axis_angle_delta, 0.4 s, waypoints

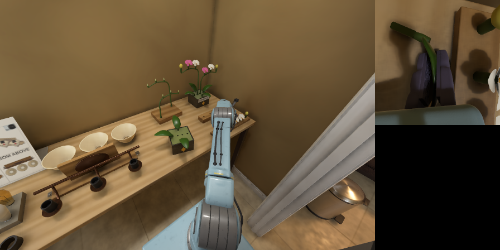R 510 -666 25, -8 -74 -66, -90 -23 36, 9. Camera 9 136 695, 61 -43 -66, -58 -82 0

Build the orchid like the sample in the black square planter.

position: 0.0 -0.1 2.6; gripper: 0.0
